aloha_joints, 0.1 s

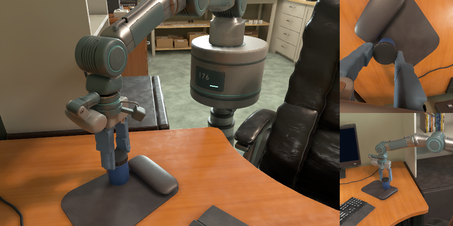R joints -9 78 30 0 67 81, 817 121 76, 9 2 -100, 95 31 9, 54. Torso joints 177. Camera 1096 528 468, -68 -55 -48, -63 78 -1
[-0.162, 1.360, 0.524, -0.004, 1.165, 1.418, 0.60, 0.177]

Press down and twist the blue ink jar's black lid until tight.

[-0.160, 1.358, 0.553, -0.016, 1.127, 1.554, 0.49, 0.177]
